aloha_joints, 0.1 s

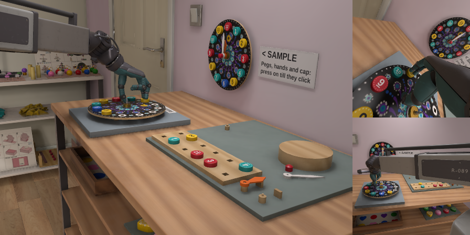R joints -34 81 198 -34 -51 47, 734 371 62, 10 -9 -99, 100 1 10, 60, tips 14 13 122, 23 88 122, 6 88 122, -8 32 78, -18 32 70. Torso joints 705. Base. Camera 137 -738 350, 55 79 -27, 82 -57 2
[-0.590, 1.414, 0.198, -0.590, -0.886, 0.813, 0.65, 0.014, 0.013, 0.122, 0.023, 0.088, 0.122, 0.006, 0.088, 0.122, -0.008, 0.032, 0.078, -0.018, 0.032, 0.070, 0.705, 0.000, 0.000, 0.000]

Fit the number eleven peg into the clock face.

[-0.593, 1.409, 0.193, -0.627, -0.857, 0.834, 0.64, 0.016, 0.008, 0.122, 0.023, 0.082, 0.123, 0.006, 0.082, 0.123, -0.008, 0.032, 0.078, -0.018, 0.032, 0.071, 0.704, 0.000, 0.000, 0.000]
